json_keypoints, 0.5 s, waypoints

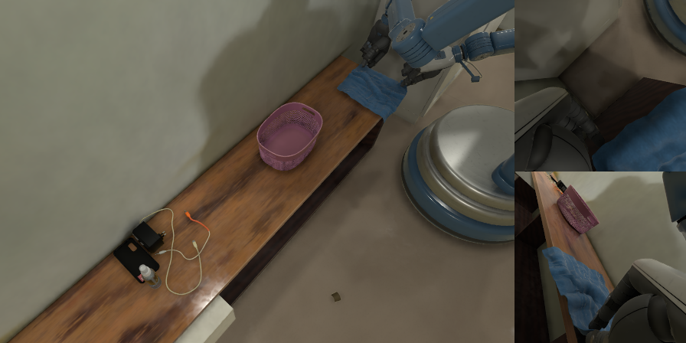R 378 246 31, 36 27 -89, 26 89 37, 0, tips 21 51 177, 25 69 177, 9 64 89, -15 62 79, -31 59 72. L 568 293 -9, -20 80 -57, -21 53 82, 24, tips 22 -34 176, 22 -98 178, 9 -62 105, -14 -57 93, -30 -55 84. Camera -334 1273 1038, 49 -24 -84, -45 -89 -1
{"right": {"points": [334.8, 214.3, 138.4, 375.7, 237.3, 27.5, 380.8, 255.2, 34.9], "thumb": [21.0, 50.9, 177.2], "index": [25.4, 68.7, 177.0], "middle": [9.3, 64.2, 89.2], "ring": [-14.8, 61.7, 79.0], "little": [-31.4, 59.5, 71.6]}, "left": {"points": [592.5, 196.9, 59.1, 563.5, 304.4, 9.1, 572.6, 280.8, -27.2], "thumb": [21.5, -34.3, 176.4], "index": [21.5, -98.1, 177.6], "middle": [8.7, -61.6, 104.8], "ring": [-14.2, -56.9, 93.4], "little": [-30.1, -55.5, 84.3]}}

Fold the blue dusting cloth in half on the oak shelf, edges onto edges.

{"right": {"points": [335.0, 214.2, 138.3, 375.8, 237.2, 27.3, 380.9, 255.0, 34.7], "thumb": [22.5, 65.5, 173.0], "index": [26.5, 59.2, 173.2], "middle": [9.3, 64.1, 89.3], "ring": [-14.3, 61.5, 79.4], "little": [-31.1, 59.3, 71.4]}, "left": {"points": [590.3, 199.7, 65.4, 562.3, 304.0, 10.7, 569.0, 286.7, -16.1], "thumb": [21.2, -42.1, 176.9], "index": [21.4, -89.9, 178.2], "middle": [9.2, -61.7, 105.9], "ring": [-13.8, -57.0, 94.3], "little": [-30.4, -55.6, 85.1]}}
